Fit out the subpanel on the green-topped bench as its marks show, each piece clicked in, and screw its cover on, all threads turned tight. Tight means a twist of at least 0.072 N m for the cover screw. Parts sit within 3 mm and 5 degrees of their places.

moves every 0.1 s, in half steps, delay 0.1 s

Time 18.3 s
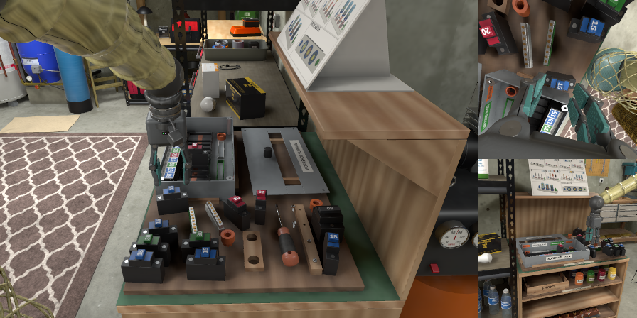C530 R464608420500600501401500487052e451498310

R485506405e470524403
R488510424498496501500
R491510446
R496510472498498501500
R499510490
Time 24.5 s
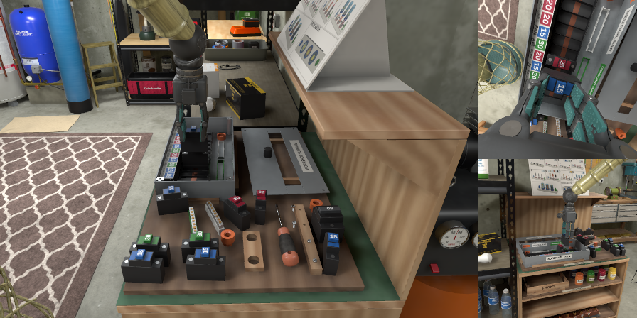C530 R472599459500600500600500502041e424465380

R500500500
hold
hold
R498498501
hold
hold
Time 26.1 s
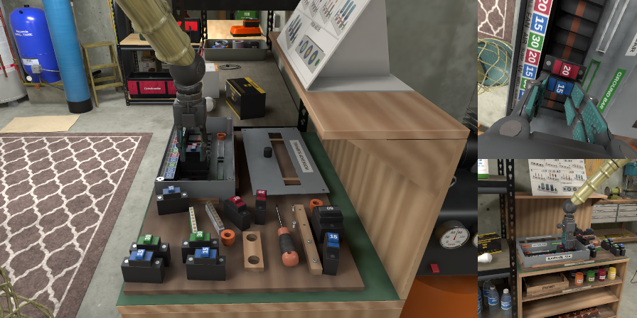C530 R471615459501600500600499503041e428471386

R500506500
hold
hold
R498508501500500500500
R498516501
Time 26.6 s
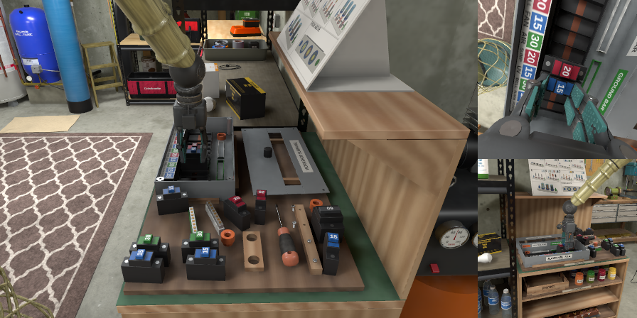C530 R471616459501600501600499503041e428472387

R498524501
R500532500
R498534501
hold
R498526501
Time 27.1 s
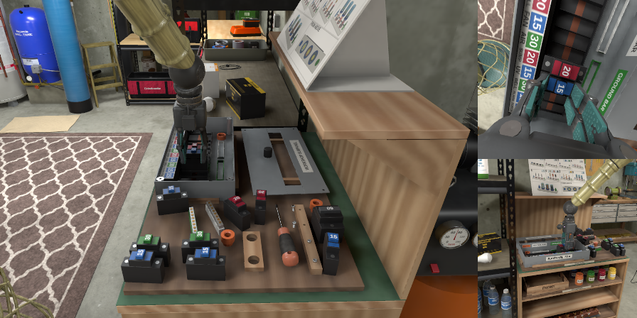C530 R471616459501600502600499503041e429472387

R498514501e504508505
R496506501
R496498501
R498496501
R498494501
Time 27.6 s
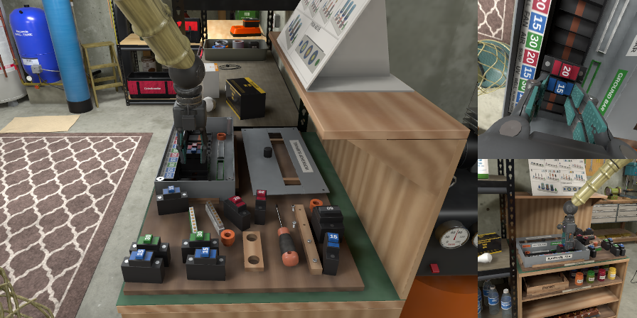C530 R471616459501600502600499503041e428472386

hold
hold
R498496501498500501510
R498496501498500501507
R498496501
hold
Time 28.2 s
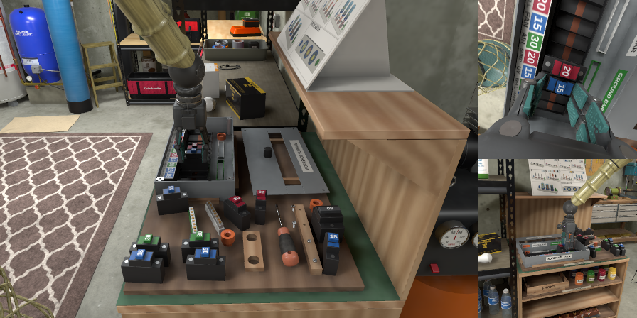C530 R471615459501600502600499503049e428472386

hold
hold
hold
R500486500
R501474496
R503470478
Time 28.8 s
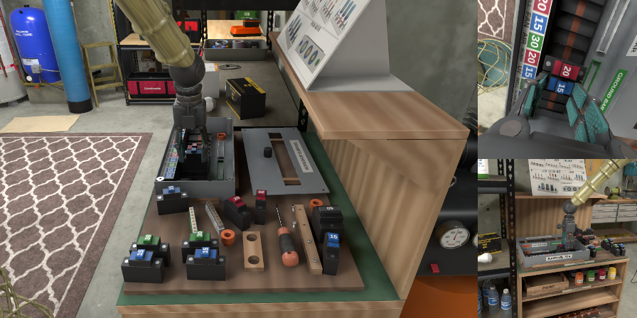C530 R471615459501600501600499503048e428471386

R507474453e499480456
R513480423e503478435
R515486399498498501504e502478423
R516492388e503482418
R516494388e500484417
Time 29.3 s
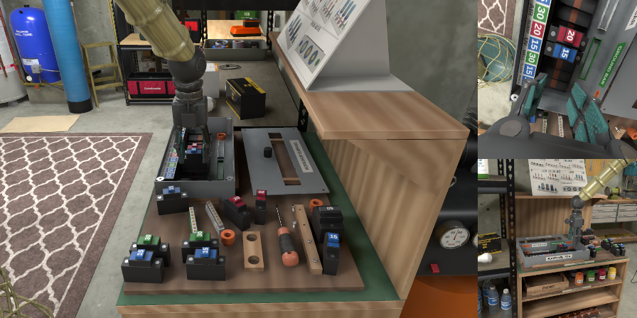C530 R473608443501600501600499503049e427466372

R516498390e501486419
R518500390e499490420
R519500385e496492418
R517500386e495494419
R517502388498500501500e495498421
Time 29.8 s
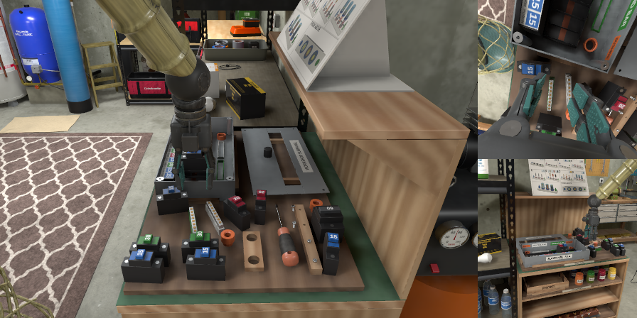C530 R478608413501600501600499504052e427462349

R515506393e495502425
R515508410
R511510430
R507512459
R503510484
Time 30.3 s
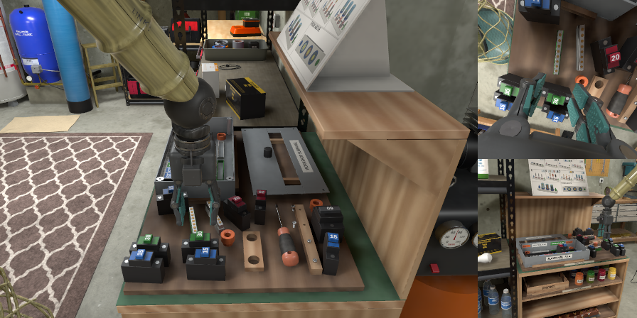C530 R482610387500600501600500504052e426462330

R501506496
hold
hold
hold
R499500503
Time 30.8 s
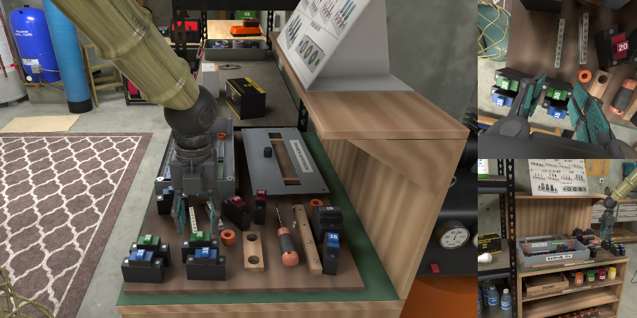C530 R483611384500600500600500504052e426463329

hold
hold
hold
R503504501500498500500
R503510501
R503520501500498500500e516514498
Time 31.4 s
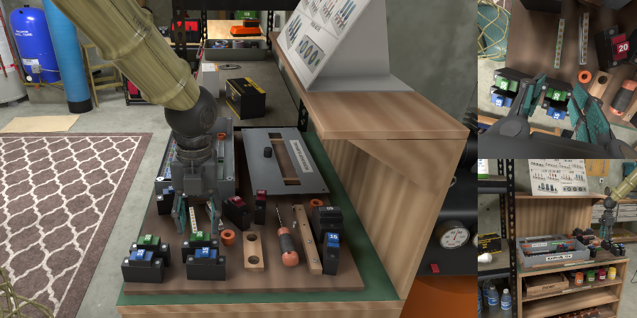C530 R483612384500600500600500505052e427463330

R503528501e520516503
R503528501
R501522502
R498514501
R498506501
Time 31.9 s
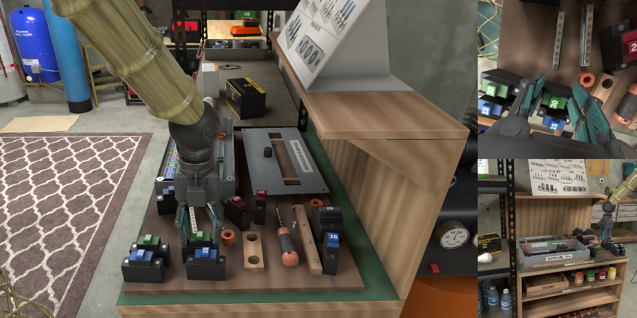C530 R484618385500600500600500505052e431466332

R498502501
hold
R499500503500500500478
hold
R500498500
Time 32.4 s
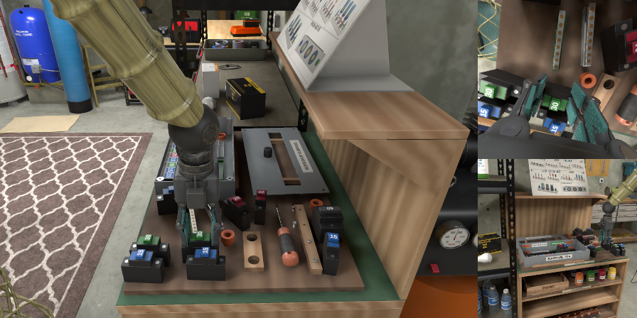C530 R483619385500600500600500505041e431467332

hold
hold
hold
R499486503
R499468503500498500500
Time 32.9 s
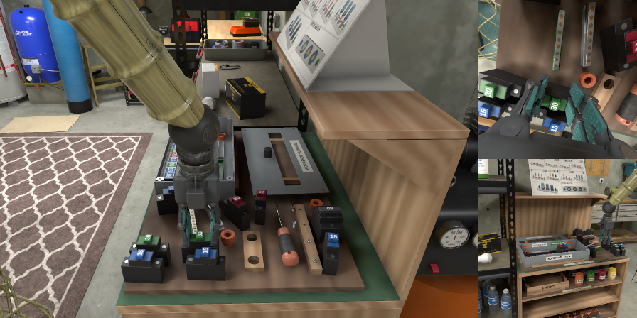C530 R483619384500600500600500505041e431467332

R496442508500490500500e472482470
R495424517500480500500e468480458
R496422529500462500500e475486458
R493434541500448500500e487498464
R491456548500440500500e503510473
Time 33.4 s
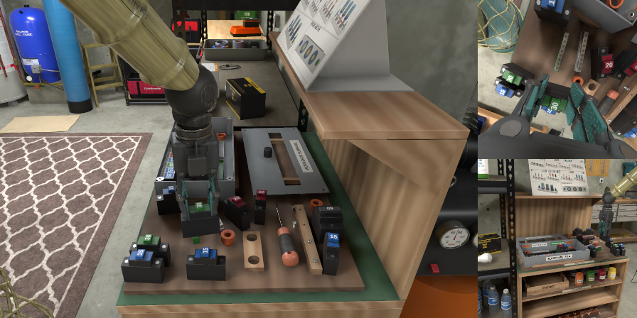C530 R483602389501600500596499526041e425463324

R491470548500438500500e514516480
R491480548500438500500e522522486
R492488549501438502500e526526491
R490494550501436502500e529528498
R490498550500436500500e530528500
